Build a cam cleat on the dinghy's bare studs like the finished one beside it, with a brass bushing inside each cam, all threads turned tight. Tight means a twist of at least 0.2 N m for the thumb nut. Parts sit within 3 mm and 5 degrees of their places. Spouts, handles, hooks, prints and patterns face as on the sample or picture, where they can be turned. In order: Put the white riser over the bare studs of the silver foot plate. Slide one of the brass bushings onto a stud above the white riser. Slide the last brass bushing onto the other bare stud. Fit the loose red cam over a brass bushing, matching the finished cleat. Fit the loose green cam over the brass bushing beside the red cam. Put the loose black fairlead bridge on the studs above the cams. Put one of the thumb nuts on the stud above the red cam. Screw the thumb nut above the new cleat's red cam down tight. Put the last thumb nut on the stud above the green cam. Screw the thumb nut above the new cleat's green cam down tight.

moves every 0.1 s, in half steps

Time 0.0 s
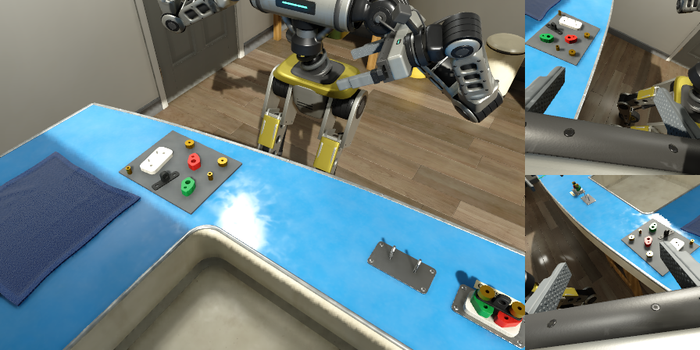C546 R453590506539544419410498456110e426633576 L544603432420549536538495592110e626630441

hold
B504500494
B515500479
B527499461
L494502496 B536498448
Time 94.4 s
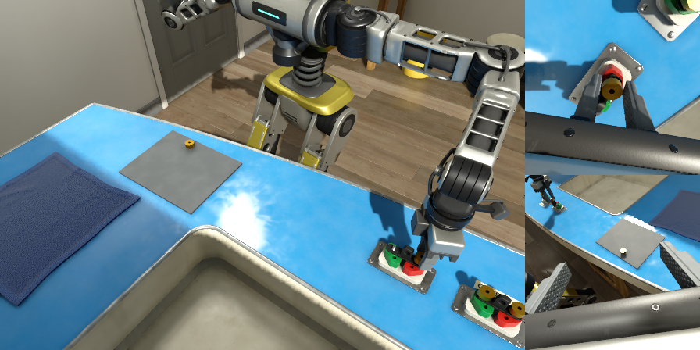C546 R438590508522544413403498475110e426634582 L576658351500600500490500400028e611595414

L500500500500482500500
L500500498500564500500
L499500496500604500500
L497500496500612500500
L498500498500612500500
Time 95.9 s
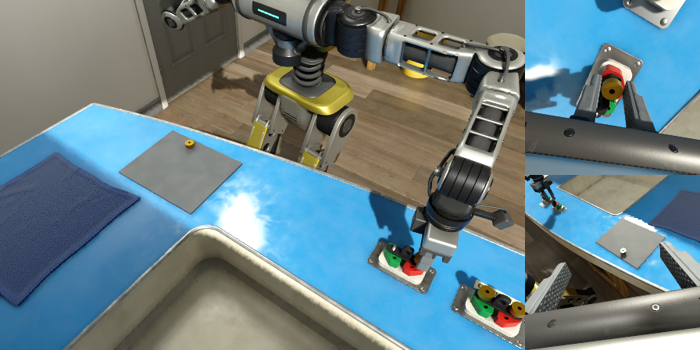C546 R438590508522544413403498475110e426634582 L576658351500600500470500405028e611596413

L501500504500404500490
L500500500500482500500
L500500498500564500500
L499500496500604500500e499506496
L497500496500612500500
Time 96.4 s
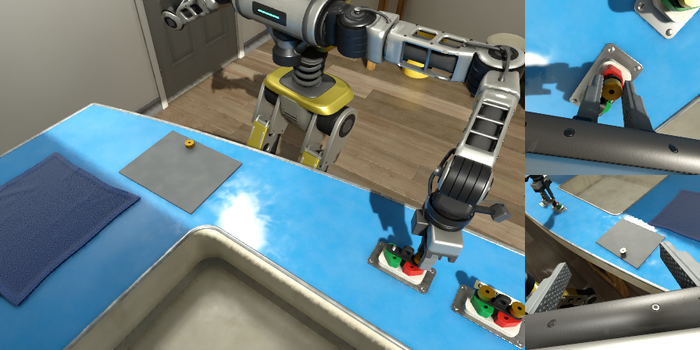C546 R438590508522544413403498475110e426634582 L576658350500600500466499406024e611596413

L498500498500612500500
L498500498500612500500
L496500499500612500500
L496500501500596500510
L500500502500518500504
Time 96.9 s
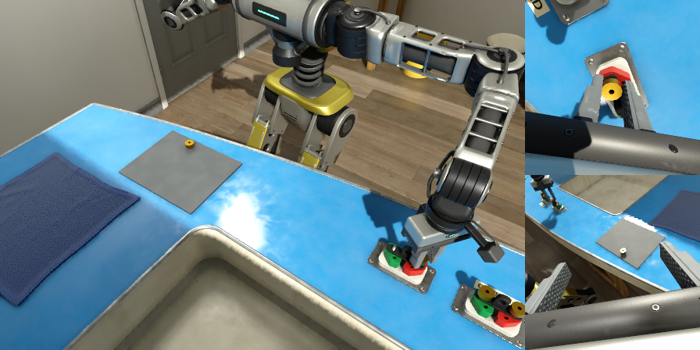C546 R438590508522544413403498475110e425633582 L575658350500600500404500471024e610596413

L502498502500436500500
L504498501500396500500
Re502500500 L502500502500388500500e503506504
L502500502500388500500
L502500502500388500500
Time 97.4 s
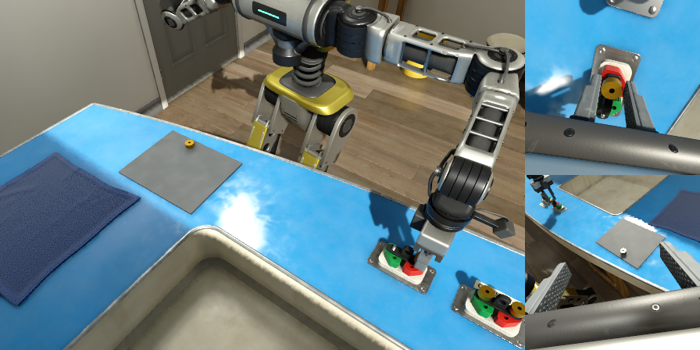C546 R438590508522544413403498475110e426633582 L576658350499600500451499413028e611596413

L503502506502388500500
L501500504500396500500
L500500502500436500500
L500500500500478500500
L500500500500496500500
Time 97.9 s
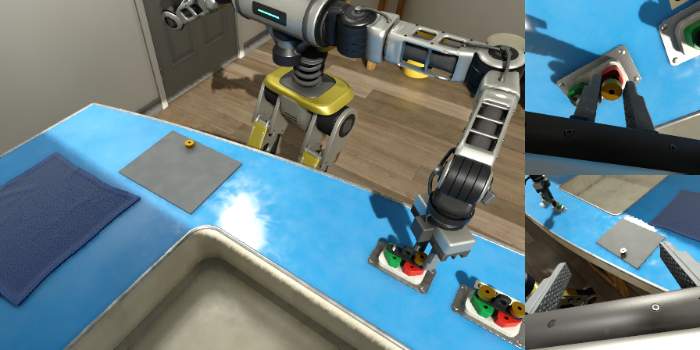C546 R438590508522544413403498475110e426634582 L576658351500600500519500402028e611596414

hold
hold
L500500498500548500489
L499500496500594500500
L497500496500610500500
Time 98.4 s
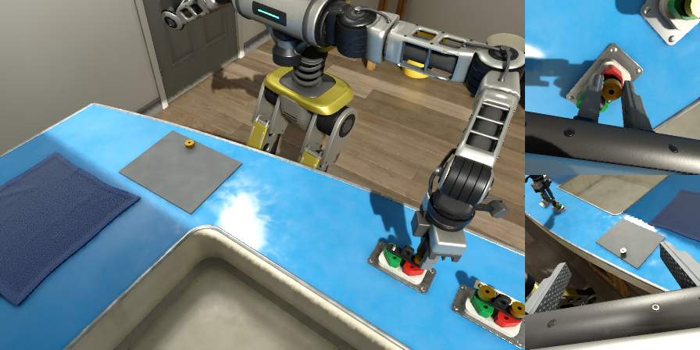C546 R438590508522544413403498475110e426633582 L576658351500600500485500401024e611595414

L497500496500610500500
L498500498500612500500e499504496
L498500498500612500500
L496500499500612500500
L498500500500596500510
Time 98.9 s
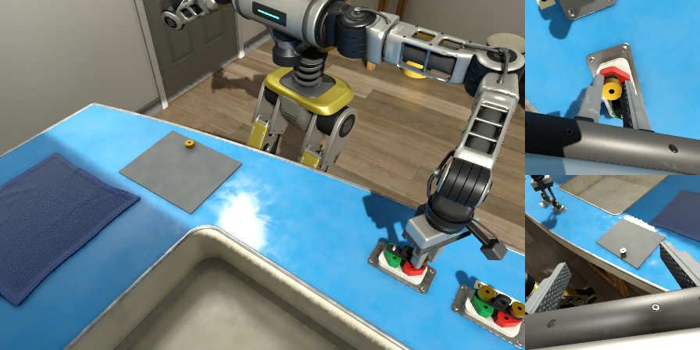C546 R438590508522544413403498475110e426633582 L575658350500600500407500462023e610596413

L500500500500518500505
L502500502500436500500
L502500502500396500500
Re502500500 L502500502500390500500e504506503
L502500502500388500500
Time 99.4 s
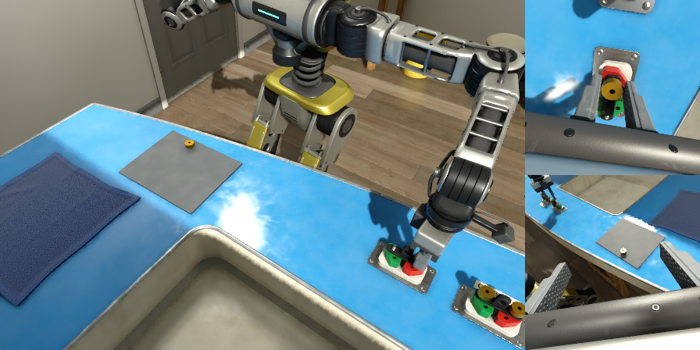C546 R438590508522544413403498475110e426633582 L576658350500600500442500419028e611596413

L503500504500388500500
L503500506500388500500
L501500504500404500490
L500500500500482500500
L500500498500564500500
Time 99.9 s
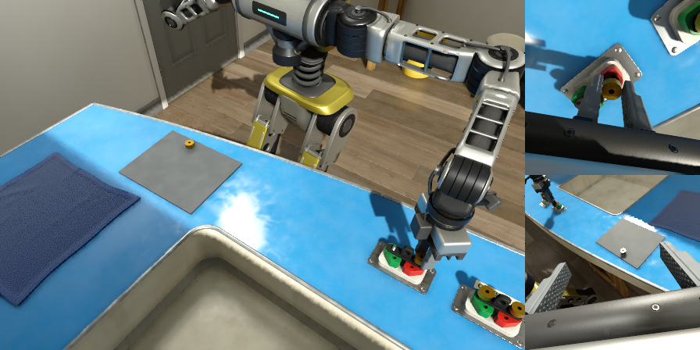C546 R438590508522544413403498475110e426633582 L576658351500600499495499400024e611596414

L499500496500604500500
L497500496500612500500
L498500498500612500500
L498500498500612500500
L496500499500612500500e499506496
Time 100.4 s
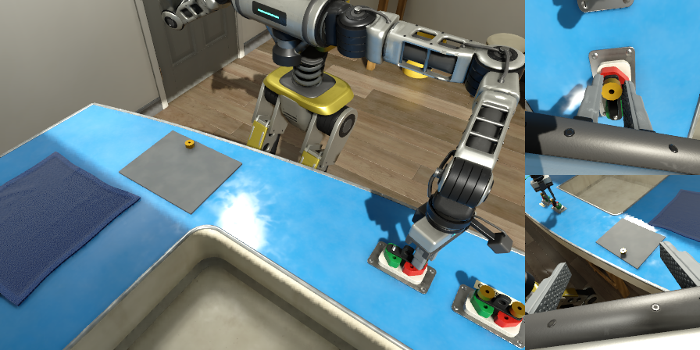C546 R438590508522544413403498475110e426633582 L575658350499600500412500453024e611595413

L496500501500596500510
L500500502500518500504
L502500502500436500500
L504500501500396500500
L502500502500388500500
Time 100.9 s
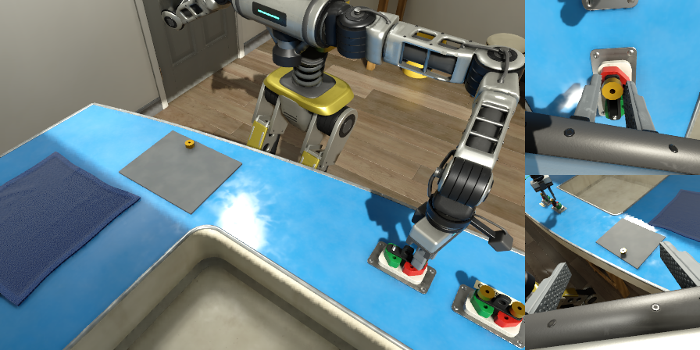C546 R438590508522544413403498475110e425633582 L576658350500600500420500441028e611596413

L502500502500388500500
Re502500500 L503500504500388500500e503504504
L503500504500388500500
L500500502500404500490
L500500500500482500500
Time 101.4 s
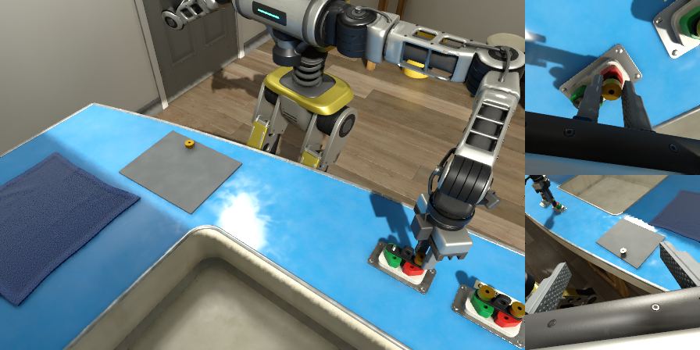C546 R438590508522544413403498475110e426633582 L576658351500600499509499400024e611596414

L498500498500564500500
L497500496500604500500
L497500496500612500500
L496500499500612500500
L496500499500612500500
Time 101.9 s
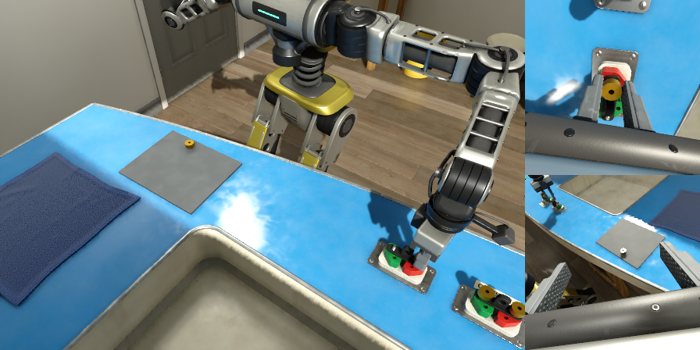C546 R438590507522544413403498475110e426633582 L576658350500600500424500436024e611596413

L496500501500612500500
L496500501500596500510e499506496
L498500502500520500504
L502500502500436500500
L504500501500396500500
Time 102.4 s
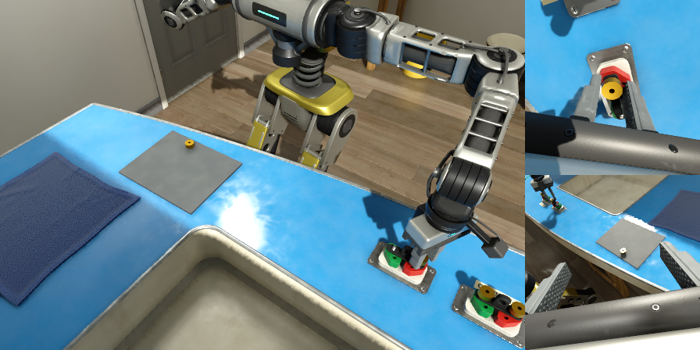C546 R438590508522544413403498475110e425633582 L575658350500600500414500449028e611596413

L504500501500388500500
L503500504500388500500
L503500504500388500500
Re502500500 L503500504500388500500e503506504
L501500504500404500489
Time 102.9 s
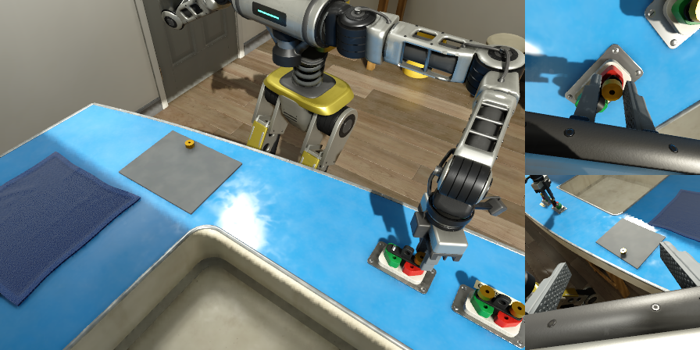C546 R438590508522544413403498475110e426633582 L576658351500600499500499400028e611596414

L498500500500482502500
L500500498502564500500
L499500496500604500500
L497500496500612500500
L498500498500612500500
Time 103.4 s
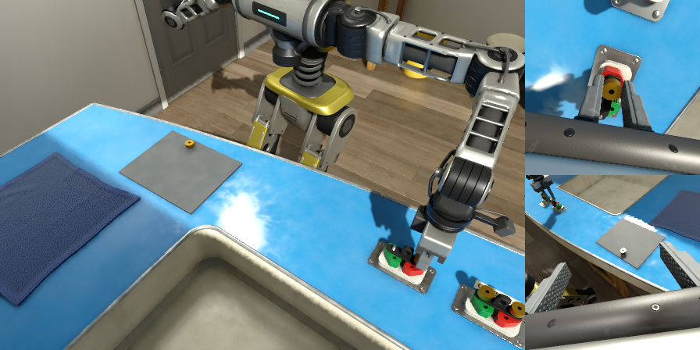C546 R438590508522544413403498475110e426633582 L576658350500600500439500421023e611596413

L496500499500612500500
L496500499500612500500
L496500501500596500510
L500500502500520500505
L502500502500436500500
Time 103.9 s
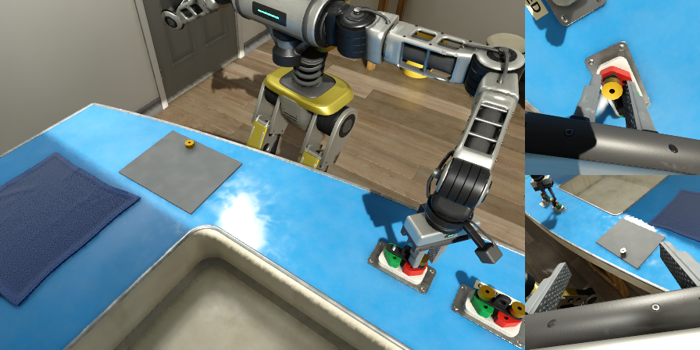C546 R438590508522544413403498475110e426633582 L575658350500600500405500468028e610596413

Re502500500 L504500501500396500500e503506504
L502500502500388500500
L500500502500388500500
L503502504500388500500
L503500504500390500500
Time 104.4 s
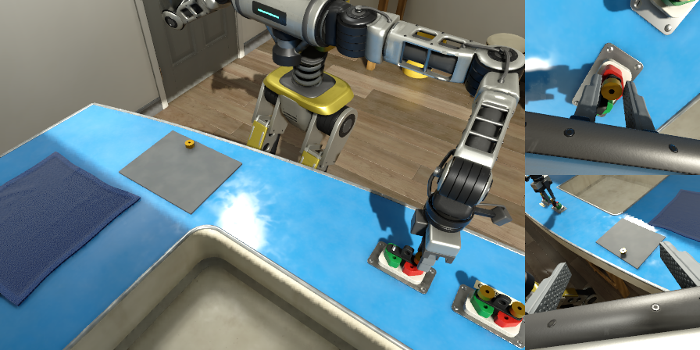C546 R438590508522544413403498475110e426633582 L576658351500600500480500402028e611596413

L501498504500404500490
L500500502500480500500
L500500498500564500500
L499500496500604500500
L499500496500612500500
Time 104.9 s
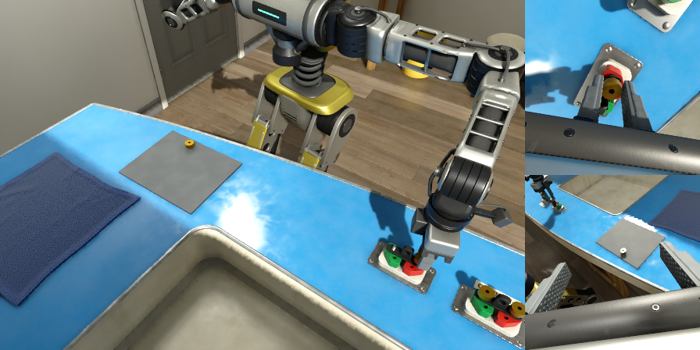C546 R438590508522544413403498475110e426633582 L576658350500600500456500410024e611595413

L498500498500612500500e499506496
L498500498500612500500
L496500499500612500500
L496500499500604500500
L498500500500566500500
